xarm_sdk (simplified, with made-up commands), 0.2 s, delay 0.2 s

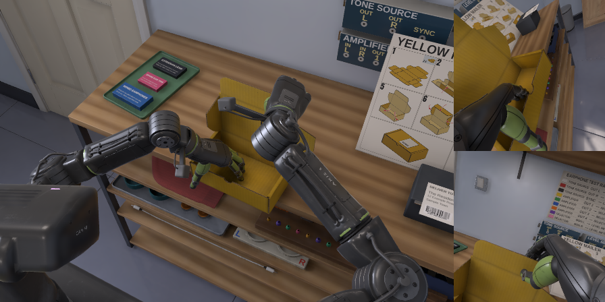R 613 -63 1015, 46 38 -80, 88 -7 47, 20, tips 15 29 124, 21 64 125, 4 64 125, -12 64 122, -28 66 109. L 507 37 799, -2 4 -100, -66 75 4, 96, tips 15 12 123, 21 -106 124, 4 -106 125, -13 -107 122, -28 -104 103. Base. Camera -51 -345 1704, 55 34 -76, 47 -88 -6
right.set_servo_cartesian([612.6, -63.4, 1015.3, 149.7, -21.4, 97.4])
right.set_gripper_position(176)
right.move_thumb(15.4, 29.2, 124.2)
right.move_index(20.7, 63.9, 125.5)
right.move_middle(4.2, 64.4, 125.0)
right.move_ring(-12.2, 64.0, 121.6)
right.move_little(-27.9, 65.9, 109.1)
left.set_servo_cartesian([507.1, 37.4, 799.4, 177.6, 0.5, -138.8])
left.set_gripper_position(850)
left.move_thumb(15.1, 12.4, 123.0)
left.move_index(20.7, -105.9, 123.7)
left.move_middle(3.9, -106.1, 125.2)
left.move_ring(-12.6, -106.9, 121.7)
left.move_little(-27.7, -103.6, 102.6)
base.move(0.0, 0.0, 0.0)

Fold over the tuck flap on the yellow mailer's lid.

right.set_servo_cartesian([613.0, -63.6, 1015.2, 149.8, -21.4, 97.3])
right.set_gripper_position(65)
right.move_thumb(14.5, 35.5, 124.3)
right.move_index(20.7, 55.1, 125.6)
right.move_middle(4.2, 56.9, 125.1)
right.move_ring(-12.3, 55.9, 121.7)
right.move_little(-28.0, 57.6, 109.2)
left.set_servo_cartesian([505.1, 39.1, 790.0, 175.3, 0.1, -138.8])
left.move_thumb(15.1, 12.5, 123.0)
left.move_index(21.2, -105.9, 123.7)
left.move_middle(4.3, -103.0, 127.2)
left.move_little(-27.6, -104.1, 102.5)
base.move(0.1, 0.0, 0.0)
